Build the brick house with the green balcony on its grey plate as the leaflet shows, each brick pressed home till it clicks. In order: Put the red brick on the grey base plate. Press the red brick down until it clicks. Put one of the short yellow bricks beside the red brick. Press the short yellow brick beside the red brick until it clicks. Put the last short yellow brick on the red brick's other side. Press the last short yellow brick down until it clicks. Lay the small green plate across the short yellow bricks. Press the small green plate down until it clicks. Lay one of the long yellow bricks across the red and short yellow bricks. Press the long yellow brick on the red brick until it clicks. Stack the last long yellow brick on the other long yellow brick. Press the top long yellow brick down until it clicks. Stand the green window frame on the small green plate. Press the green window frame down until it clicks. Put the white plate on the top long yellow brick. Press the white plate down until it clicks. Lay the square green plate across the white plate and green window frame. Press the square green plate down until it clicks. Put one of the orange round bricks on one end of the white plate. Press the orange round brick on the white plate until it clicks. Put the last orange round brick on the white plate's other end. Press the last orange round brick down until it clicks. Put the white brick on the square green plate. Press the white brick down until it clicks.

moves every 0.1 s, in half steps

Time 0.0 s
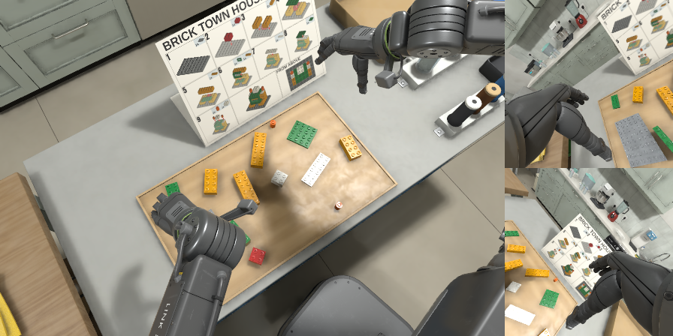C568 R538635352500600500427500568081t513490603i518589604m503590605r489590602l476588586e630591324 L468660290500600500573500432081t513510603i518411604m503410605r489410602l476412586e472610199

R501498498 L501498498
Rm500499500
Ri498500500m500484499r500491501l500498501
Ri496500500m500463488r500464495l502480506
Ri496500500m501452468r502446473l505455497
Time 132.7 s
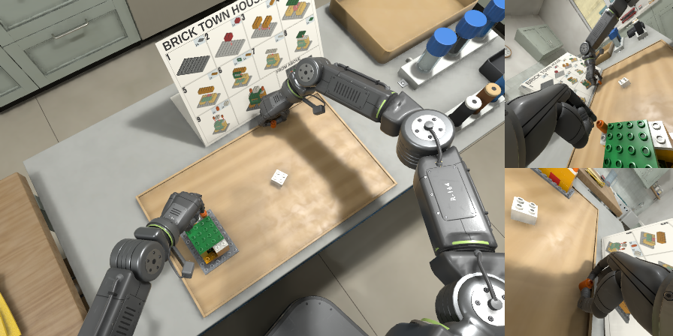C568 R511716371500600500404500471004t515526590i515549592m506537554r492534549l482534544e581654327 L469690302520595525463531412000t517463567i515460605m505463562r492466555l481468550e439644199

hold
hold
R499486494 L487482480
R497472488500498500500m500501499r500501499l500501500 L473468460
R489458464500496500500 L448468429
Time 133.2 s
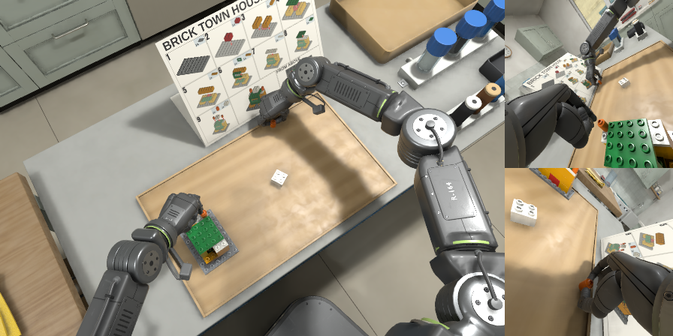C568 R511715371500600500404500470005t515526590i515549592m506538553r492535547l482535543e581653327 L468688301520595525463531412000t517463567i515460605m505463562r492466555l481468550e438643197

R479452437500492500500e525468504 L429482405e475506406
R469452407502490501500 L418496389
R462456387500488500500 L413504383
R457460373499488502500 L411508381
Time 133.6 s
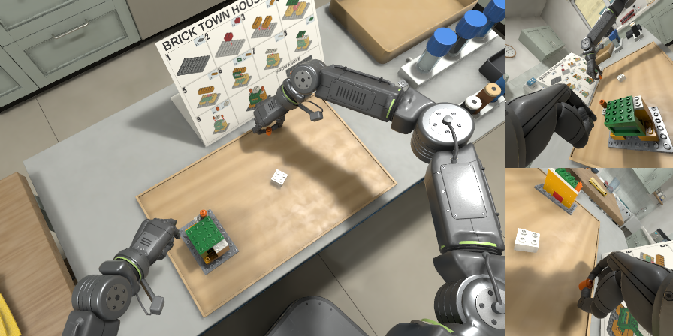C568 R507708359500600501406501466005t515526590i515549592m506538552r492536547l482535543e587648328 L456686285520595525463531412000t517463567i515460605m505463562r492466555l481468550e435645181

R456462368499486502500 L412508384e500522393
R454464364499486502500 L420508396e504514411
R454464364499486502500 L437506413
R453464365497486500500e480472500 L460504443
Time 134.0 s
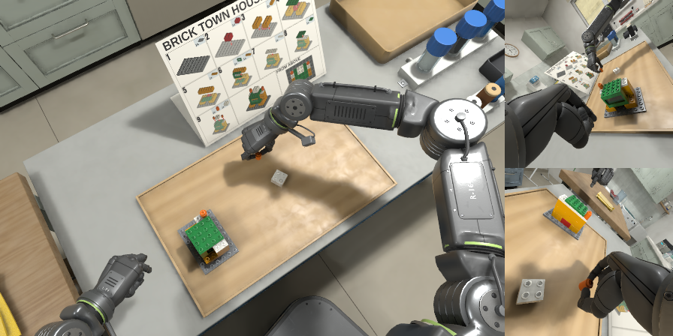C568 R499702339500600501409500459005t515526590i515549592m506538552r492536547l482535543e589644328 L443687269520595526463531412000t517463567i515460605m505463562r492466555l481468550e435647165

R455464367498486499500 L480502470
R455464367498486499500
R455464367500484500500
R456464368499484502500e447472498
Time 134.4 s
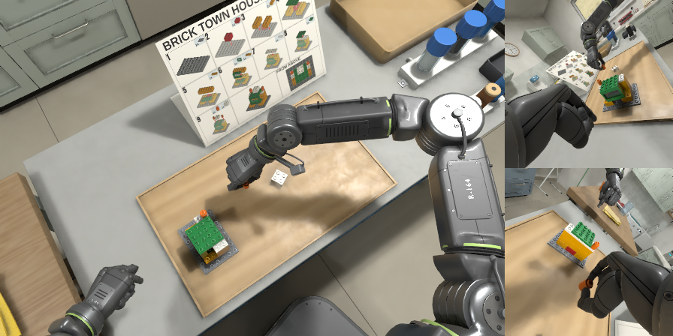C568 R492697318500600501412501452005t515526590i515549592m506538552r492536547l482535543e584640328 L440687265520595525463531412000t517463567i515460605m505463562r492466555l481468550e435648162

R458466366499486502500
R455466367497486500500
R458472369498486499500
R462486387499488502500
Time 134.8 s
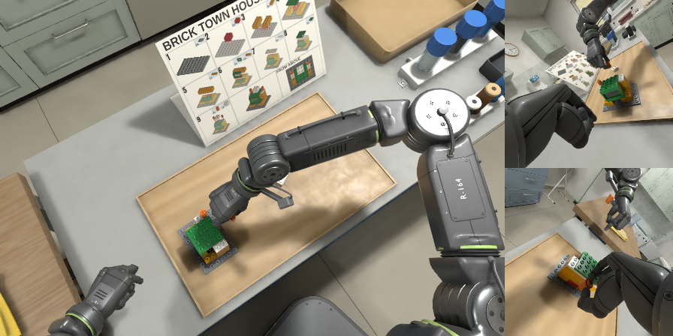C568 R485691297500600501416501446005t515526590i515549592m506538552r492536547l482535543e574635327 L440687265520595525463531412000t517463567i515460605m505463562r492466555l481468550e435648162

R471504411499490502500e441486489
R483516445e459498492
R493520472
R500518490
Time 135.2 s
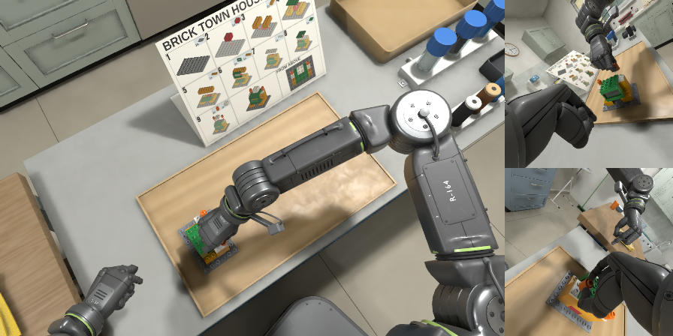C568 R481693286500600500419500442005t515526590i515549592m506538552r492536547l482535543e567633325 L440688265520595525463531412000t517463567i515460605m505463562r492466555l481468550e435648162

R502512497
R503508500500500500500
hold
hold
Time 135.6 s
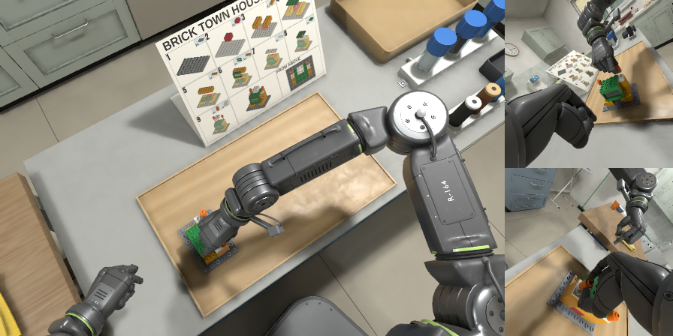C568 R481695285500600500419500442005t515526590i515549592m506538552r492536547l482535543e567634325 L440687265520595525463531412000t517463567i515460605m505463562r492466555l481468550e435648162

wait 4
R504500501 L504500501
hold
hold
R503500500
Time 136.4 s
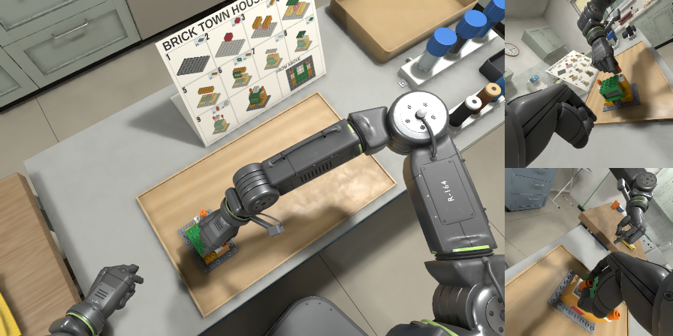C568 R481695286500600500419500442005t515526590i515549592m506538552r492536547l482535543e567635325 L441688265520595525463531412000t517463567i515460605m505463562r492466555l481468550e435648162

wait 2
R502500501498500503500
R502502504496500505500
R502508504496500505500
R502512501
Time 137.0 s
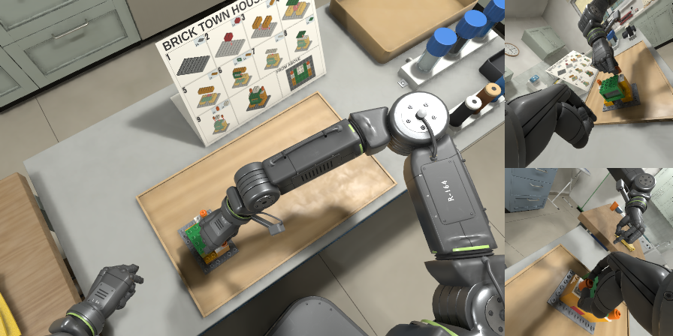C568 R481695286499600499419498442005t515526590i515549592m506538552r492536547l482535543e568636326 L441688265520595525463531412000t517463567i515460605m505463562r492466555l481468550e435648162

R502514501
R502512501
R502510501
R502508501
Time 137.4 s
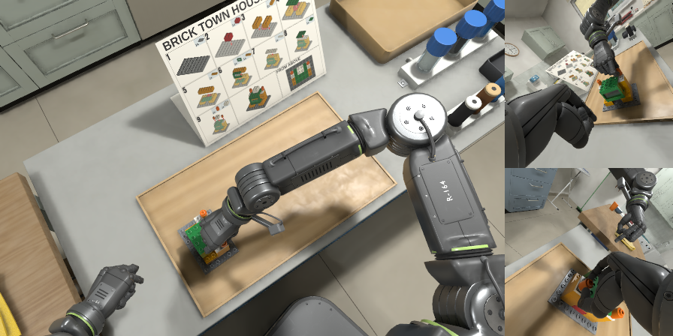C568 R481698286498600498419497442005t515526590i515549592m506538552r492536547l482535543e568637326 L441688265520595525463531412000t517463567i515460605m505463562r492466555l481468550e435648162

R500506500
R501506498t500508497
R501506498
hold
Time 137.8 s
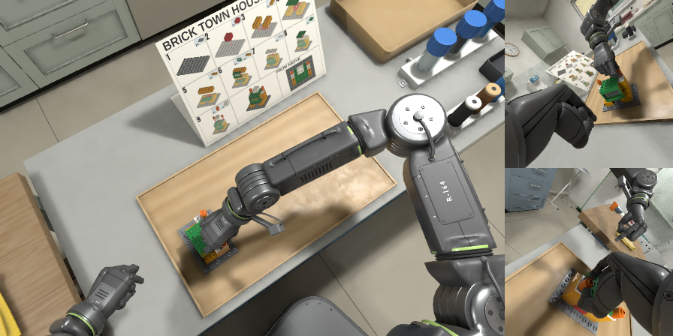C568 R481698286498600498419497442005t515526590i515549592m506538552r492536547l482535543e567638326 L441688265520595525463531412000t517463567i515460605m505463562r492466555l481468550e435648162

hold
hold
hold
Rt500506497i501494497
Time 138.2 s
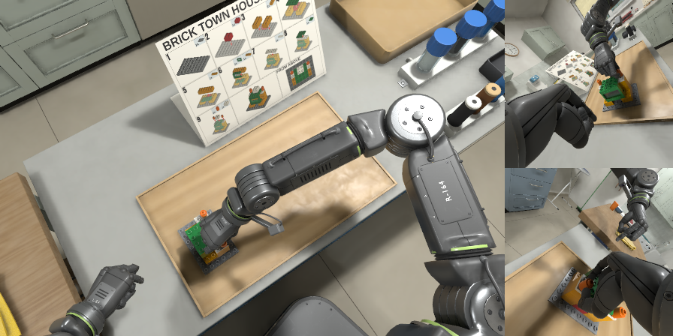C568 R481699287498600498419497442005t514526590i515549592m506538552r492536547l482535543e567638326 L441688265520595525463531412000t517463567i515460605m505463562r492466555l481468550e435648162

R503498500t500502499i500498499
Rt500499500i500501500
R503496500t500498500
R501492498t500497500i500502500
R503486500t500499500i500500499 L506498502
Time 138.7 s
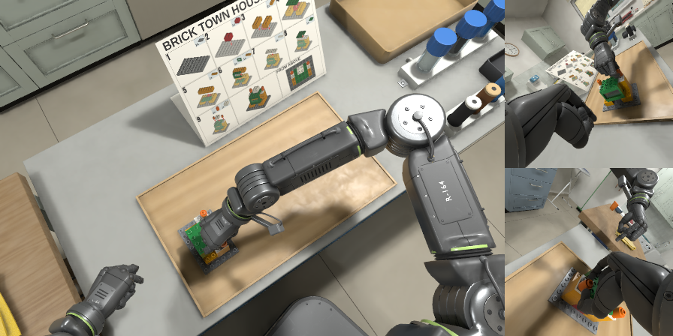C568 R481698287498600498419497442009t514523590i515551592m506538552r492536547l482535543e568638326 L441688265520595525463531412000t517463567i515460605m505463562r492466555l481468550e435648162

R504468501500498500500t500497500i500503500 L528494513
R510450510500494500500t499492502i498510500m500499504r500498502l500500502 L557492527
R531448535500486500500t499487501i498515500m500498506r500498505l500498504e538492506 L588490543
R554460565500480500500t498489500i498514499m500499507r500499504l501497504e558504509 L609488554
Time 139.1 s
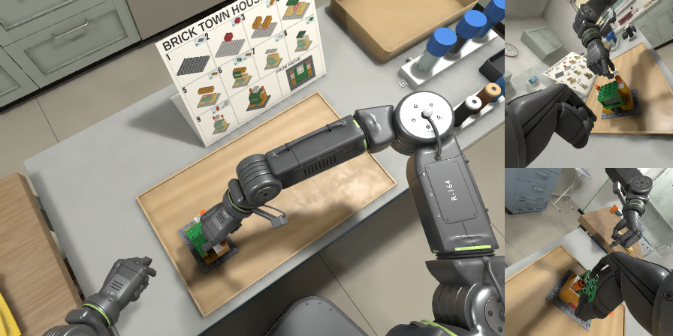C568 R482692288498600498420497440019t513516592i514559592m506537556r492534549l481535544e570636326 L447687269520595525463531412000t517463567i515460605m505463562r492466555l481468550e435647165

R573488589501474498500t499495499m500499506r500500503l501498504e573520509 L622488561e493466567
R582512601501472498500t500499499r500501503l500500502e574528508 L627486564e498454576
R586530606501472498500r500500503l500500502 L629488564e503450587
R586538606501472498500m500500501 L625494560
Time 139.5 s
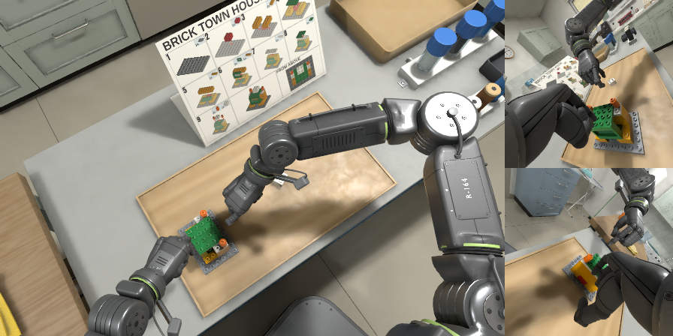C568 R495693305498600499431498428028t513511591i513568591m506536561r492534554l482533548e582639328 L468685280520595525463530412000t517463567i515460605m505463562r492466555l481468550e435641176

R586540606501472498500r500500502l500500501 L606504549
R587542605502470497500l500500501 L580516537
R585544603504470498500r500500501 L547522520
R579546599504472498500 L524520508
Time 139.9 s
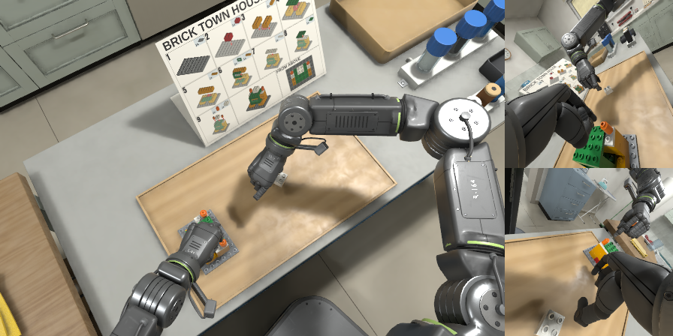C568 R508700322499600499443499418028t513511590i513568591m506536562r492534555l482533550e590644328 L480687286520595525463531412000t517463567i515460605m505463562r492466555l481468550e436636187

R561550575502478497500
R540550550501484498500 L502506497
R522542524
R508530509e489504502
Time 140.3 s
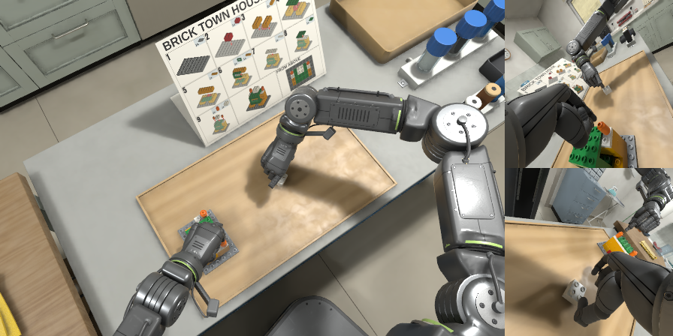C568 R515707330499600499450499413028t513511590i513568591m506536562r492534555l482533550e592648327 L481689286520595525463531412000t517463567i515460605m505463562r492466555l481468550e436636188

R504516501e492500501 Le502494504
R501506498
hold
hold
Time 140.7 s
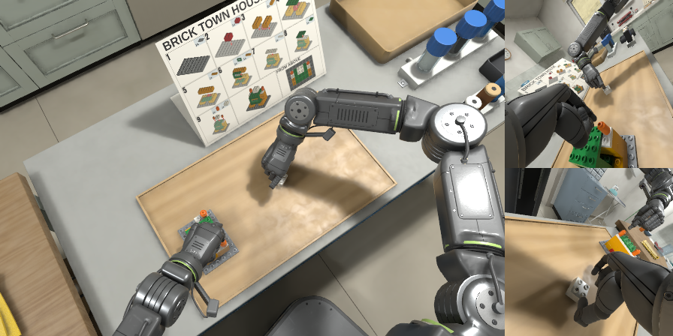C568 R515709331500600500451500413028t513511590i513568591m506536562r492534555l482533550e591648327 L481689286520595525463531412000t517463567i515460605m505463562r492466555l481468550e437635189

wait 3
R500498497
R498498496 L501500496
hold
hold
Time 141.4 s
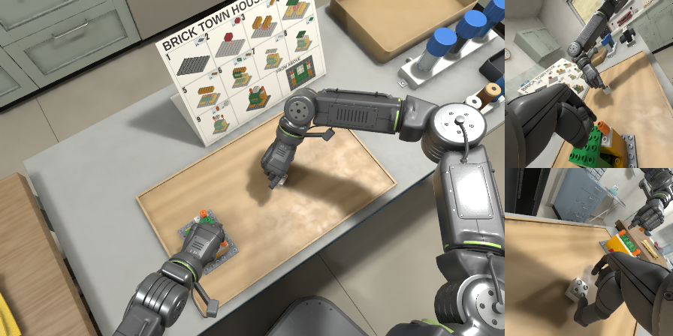C568 R515709331500600500451500413028t513511590i513568591m506536562r492534555l482533550e591648327 L481689286520595525463531412000t517463567i515460605m505463562r492466555l481468550e437635188

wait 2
L501508496
L501516496
L501522496
R500500497 L501522496
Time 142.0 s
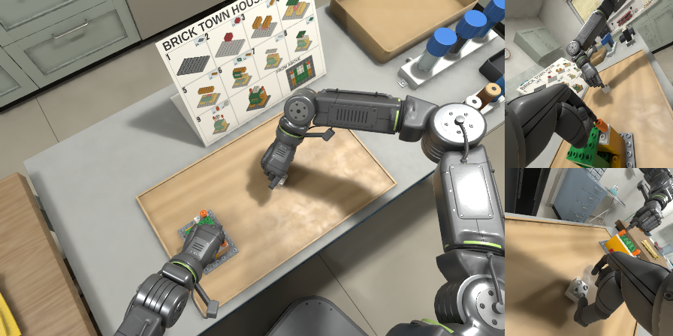C568 R515709331500600500451500413028t513511590i513568591m506536562r492534555l482533550e591648327 L481691286520595525463531412000t517463567i515460605m505463562r492466555l481468550e436636189

R500512497 L501520496
R500524497501500498500 L501516496
R501534498 L501514496
R500536500t500502500i500497500
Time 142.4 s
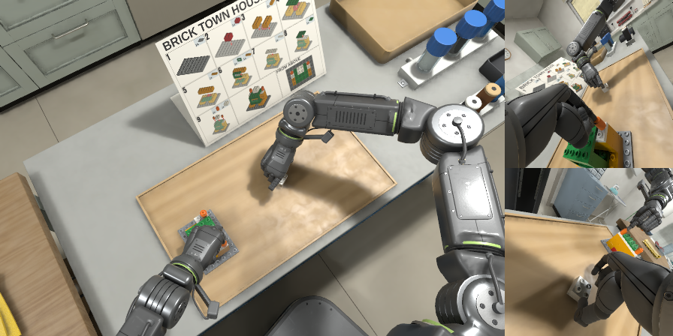C568 R515711330500600500451500413028t513511590i513568591m506536562r492534555l482533550e590649327 L481692286520595525463531413000t517463567i515459605m505463562r492466555l481468550e436637189

R498530499t501505500i501495500 L500506497
R500522497 L501498498
Ri501495500 L501488498
Rt500502500i500495500 L501480498i500502499
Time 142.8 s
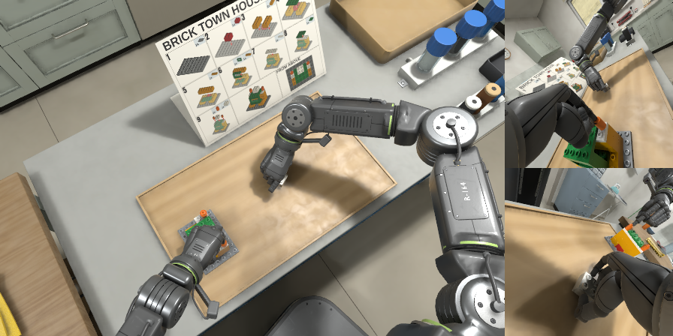C568 R515716331500600500451500413021t514516590i514563591m506536562r492534555l482533550e589651327 L481692286520595525463531412000t517463567i515459605m505463562r492466555l481468550e436637189

R501500498i500495500 L501480498
Rt500502500i500495500 L502484497
Rt500503500i500495500 Li500499501
Rt500500499i500499500
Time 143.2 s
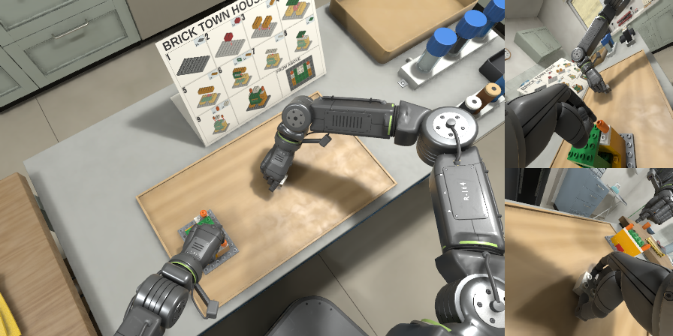C568 R515716331500600500451500413018t514517591i514558592m506536562r492534555l482533550e590651327 L481690286520595525463531412000t517463567i515460604m505463562r492466555l481468550e436636188

Rt500503499i501497498m500500499r500500499l501500499
Rt500506498i501494497m500500497r500500497l501500498
Ri501493497
Rt500507498i501491497m500500497l501500498
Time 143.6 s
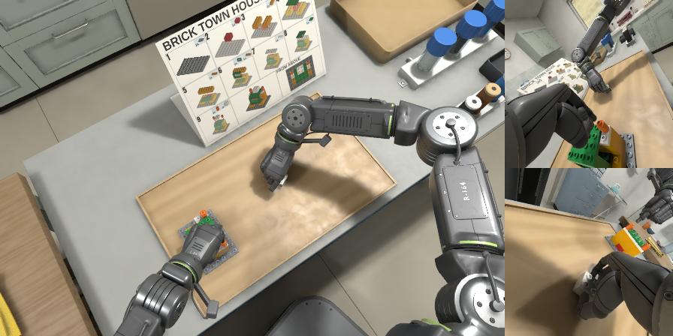C568 R515716331500600500451500413017t514518590i514558591m506536560r492534553l482533548e590651327 L481689286520595525463531412000t517463567i515460605m505463562r492466555l481468550e436636188

Rt501507498m500500497r500500498l500500498
Rr500500498
R500492497m500500497r500500498l500500498 L490490493
R498478496 L475476484
